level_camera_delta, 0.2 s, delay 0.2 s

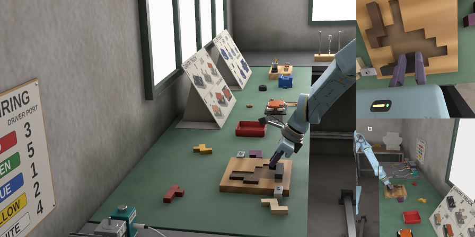R 260 581 1384, -51 85 12, 24 0 97, 20. Base. Camera 638, -2 30 95, 100 5 0

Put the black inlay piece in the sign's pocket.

R499506503500501500480 B500500500
